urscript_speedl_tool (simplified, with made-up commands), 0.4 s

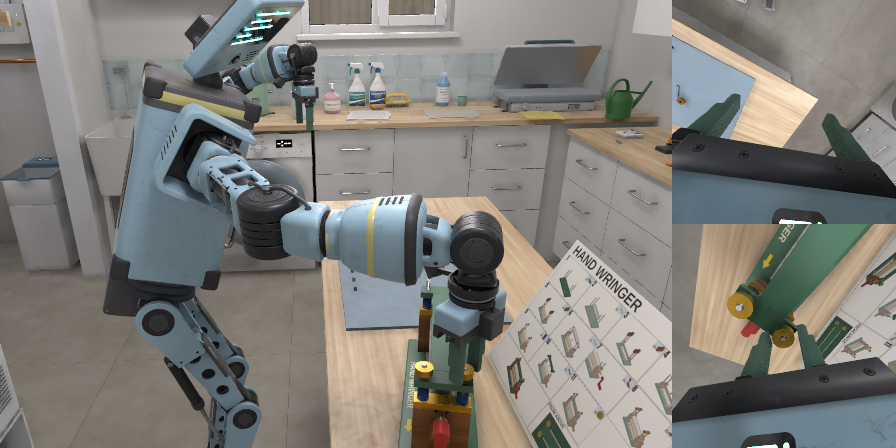R 187 510 658, 0 100 0, 74 0 67, 35. L -105 354 1698, 0 100 0, -32 0 95, 110. Base. Camera 689, -1 38 92, 100 1 0

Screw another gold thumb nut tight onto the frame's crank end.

right: speedl(in_tool([0.000, -0.001, 0.000, -0.01, 0.00, -0.42]), a=5)
right: rq_move(209)
left: speedl(in_tool([0.000, 0.000, 0.000, 0.00, 0.00, 0.00]), a=5)
left: rq_move(0)
set_base([0.000, 0.000, 0.000])
